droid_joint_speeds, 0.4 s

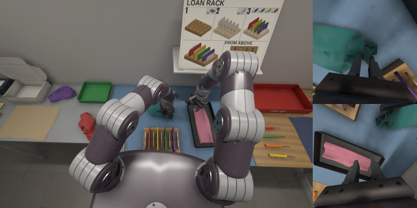R joints 2 46 12 97 1 24 48, 476 -199 943, 1 1 -100, 76 64 1, 34. L joints -28 57 34 59 -1 29 159, 467 -26 843, 1 0 -100, -77 -64 -1, 24. Torso joints 814. Base. Head 5 57. Camera 14 4 1676, 54 4 -84, 8 -100 0

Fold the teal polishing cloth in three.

[0.00, 0.00, 0.00, 0.00, 0.00, 0.00, 0.00, 0.64, -0.01, 0.01, 0.00, -0.01, 0.00, 0.00, 0.01, 1.00, 0.000, 0.000, 0.000, 0.000, 0.00, 0.00]
